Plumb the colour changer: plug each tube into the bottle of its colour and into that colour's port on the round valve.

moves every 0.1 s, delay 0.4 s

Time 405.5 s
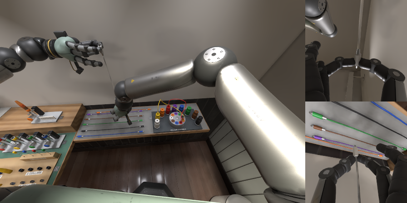C546 R451629351472587540417499444001t500490645i523549646m500509647r477541647e538532311 L452535352600500507493500600004t500513628i523422645m500492630r477422645e358549265

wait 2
R509491499501499500500e505491499 L503499498491499503500
R518482500501498500500 L505498498482499505500
R526472501500497500500 L508497497475498506500
R532466501499496500500 L509498497470496508500e503490506
R536463501499496501500 L509498497466494509500e504486507
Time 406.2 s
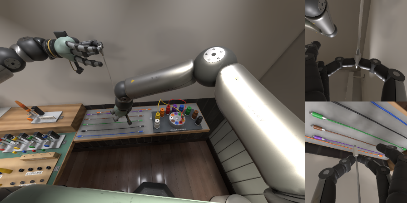C546 R452629350472587540418499443001t500490645i523549646m500509647r477541647e538532311 L452535352600500508492502600004t500513628i523422645m500492630r477422645e358549265

R537462501500496501500 L508498497463492510500e505487511
R539465501500495500500 L509499497460490510500e507488515
R541468502500494500500 L510500497457487511500e509484518
R544473502499492501500 L511509497456484511500e509485517
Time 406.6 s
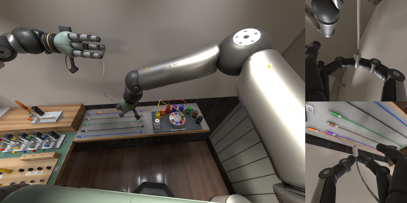C546 R463617351470587539420499439001t500490645i523549646m500509647r477541647e550523310 L455535351599514509486540591004t500513628i523422645m500492630r477422645e359546266

R547479502499491501500 L511518497457481511500e509487515
R550485502499491501500 L511528497457478511500e508490514
R551490502500490501500 L512533497457476510500e507493514
R551494503500489501500 L512538497459474508500
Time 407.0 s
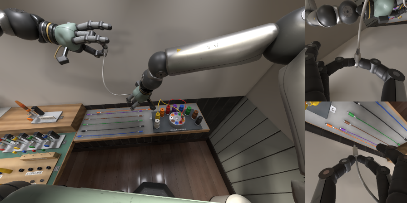C546 R480603352466587536426499433001t500490645i523549646m500509647r477541647e570514306 L458536351593534510465581547004t500513628i523422645m500492630r477422645e361540272

R551498503499489500500 L511542497461472506500
R552499503499489501500e537507479 L511547497463471505500
R550502502499489501500 L511548497466471505500
R547511502500490501500 L512550497469471505500
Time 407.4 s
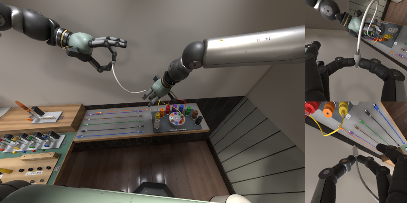C546 R501597354459586530437497423001t500490645i523549646m500509647r477541647e592512298 L462549350583555510449583476004t500513628i523422645m500492630r477422645e364536277

R540523501500491501500 L512550497472472504500
R526534501 L510550497475474502500e503510509
R512542500500498500500 L509550498479476499500
R502545499500499499500e497519512 L508547498483480497500
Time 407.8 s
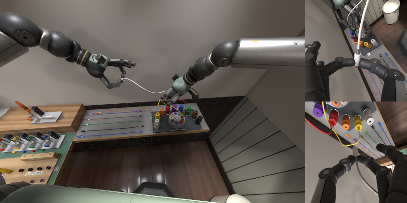C546 R523598355454586522450496413001t500490645i523549646m500509647r477541647e609516289 L467571349573567511467549420004t500513628i523422645m500492630r477422645e366539282

R500544499 L507545497486484495500
R499536499e500525510 L506539497493491493500
R500530498e501526508 L505536497498497493500
R501524498 L505530497501499493500
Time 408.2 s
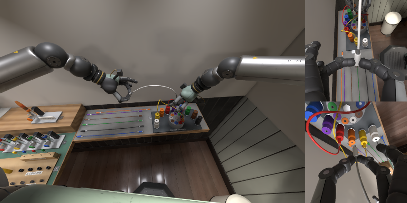C546 R533614356452586518457495410001t500490645i523549646m500509647r477541647e615524288 L471593348568572512501516401004t500513628i523422645m500492630r477422645e367544286

R501518499 L504523498502500493500
R501510498 L502513499501500495500
L501504499
hold
